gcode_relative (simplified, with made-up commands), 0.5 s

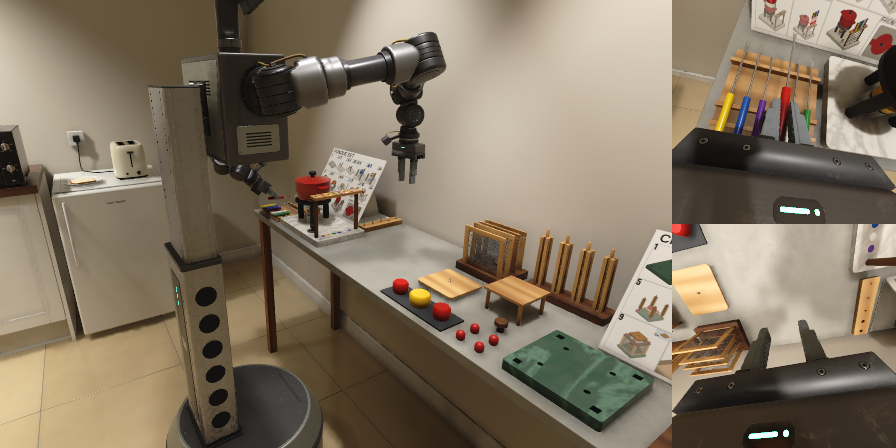R 563 -183 272, 0 -1 -100, -3 100 -1, 40. L 370 448 94, 75 -1 -66, -2 -100 0, 12. Base. Camera -373 -1180 587, 52 79 -33, 84 -55 0

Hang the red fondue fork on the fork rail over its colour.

T2 G91 G1 X21.4 Y-29.4 Z75.0 A0.1 B11.5 C-0.2 S0.0
